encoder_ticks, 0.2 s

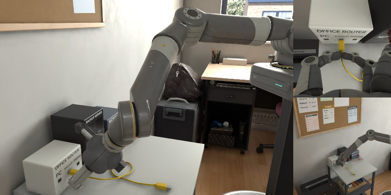R joints 8 81 53 74 94 -84 44, 796 128 40, 48 -42 -77, -58 -81 9, 1, tips 0 -15 157, 30 123 158, 0 9 158, -30 122 160. Torso joints 751. Base. Camera 740 754 468, -19 -93 -30, -98 20 1
2136,2975,2648,2887,3113,1097,2543,1,0,-15,157,30,123,158,0,9,158,-30,122,160,751,0,0,2048

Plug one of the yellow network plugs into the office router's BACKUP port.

2137,2978,2649,2871,3112,1104,2527,6,0,-14,158,30,125,157,0,14,161,-30,125,157,751,0,0,2048
